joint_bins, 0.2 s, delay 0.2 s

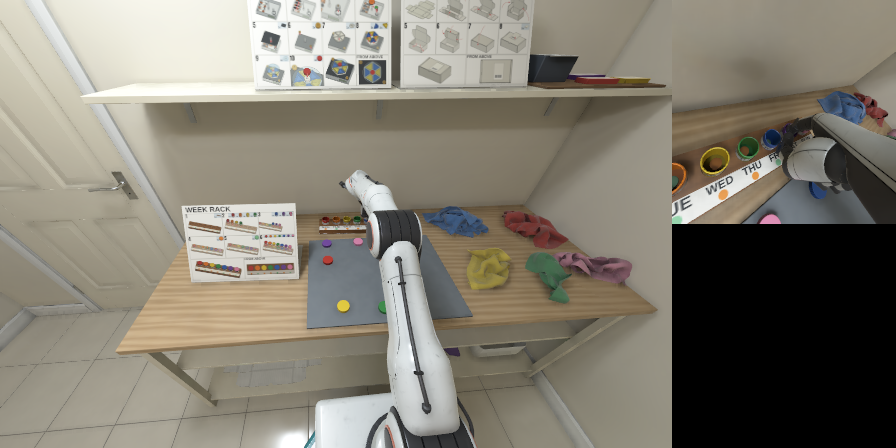R joints 0 54 56 -47 68 53, 838 -74 48, -7 13 -99, 51 -85 -15, 0, tips 46 111 134, 41 156 172, 8 57 91, -14 54 84, -31 53 77. Torso joints 458. Base. Camera 28 149 736, 77 -7 -63, -9 -100 0

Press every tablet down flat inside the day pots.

128 124 125 127 136 121 0 128 128 128 128 128 128 128 128 128 128 128 128 128 128 128 128 128 128 128
